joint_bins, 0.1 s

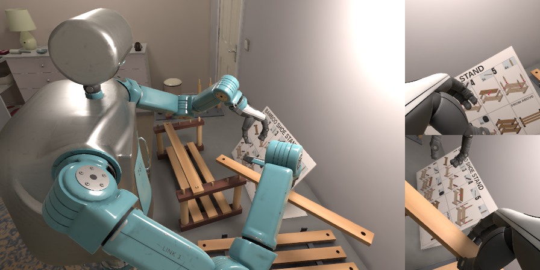R joints 60 29 -42 102 52 -85 13, 538 -122 246, 0 0 -100, 80 60 0, 31, tips 15 24 124, 22 70 125, 4 70 126. L joints 63 22 -44 109 31 -104 63, 537 102 281, 3 -17 -98, -99 -15 0, 46, tips 15 -16 124, 21 -78 125, 4 -77 126. Torso joints 334. Base. Camera 206 -555 767, 17 82 -55, 98 -20 0

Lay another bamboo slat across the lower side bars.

129 122 125 129 116 122 145 43 128 128 128 128 128 128 128 128 128 127 128 128 130 128 127 129 122 128 128 128 128 128 128 128 128 128 128 128 128 128
